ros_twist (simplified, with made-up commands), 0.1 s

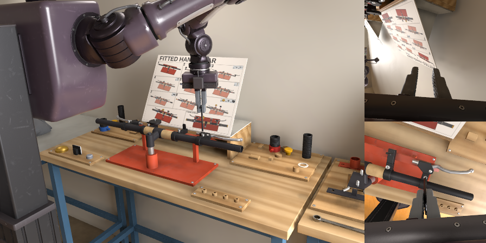R 453 -218 218, 0 0 -100, 36 -93 0, 4. L 516 311 251, 61 -79 -8, 79 61 0, 25. Base. Camera -479 -784 545, 78 54 -32, 55 -83 -5

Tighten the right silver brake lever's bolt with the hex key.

right_twist: {linear: {x: 0.013, y: -0.012, z: -0.008}, angular: {x: -0.01, y: 0.08, z: 2.24}}
right_gripper: {position: 0.000}
left_twist: {linear: {x: 0.000, y: 0.000, z: 0.000}, angular: {x: 0.00, y: 0.00, z: 0.00}}
left_gripper: {position: 0.025}
cmd_vel: {linear: {x: 0.000, y: 0.000}, angular: {z: 0.00}}
